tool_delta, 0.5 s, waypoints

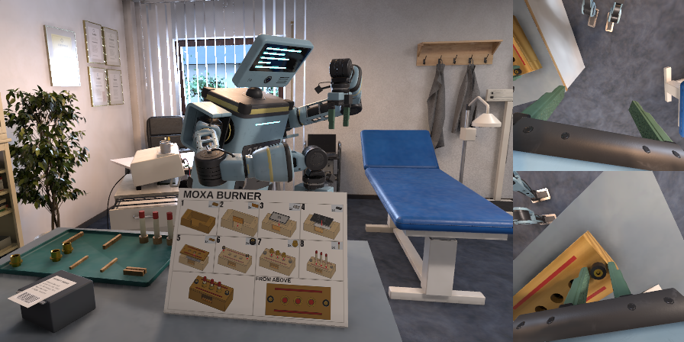R 171 413 1108, 0 100 0, 83 -1 -56, 33. L 313 138 1443, 0 100 0, 62 0 79, 110. Base. Camera 512, 0 21 98, 100 1 0

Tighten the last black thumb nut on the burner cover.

R500500499501500425485 L500500500500500500500 B500500500
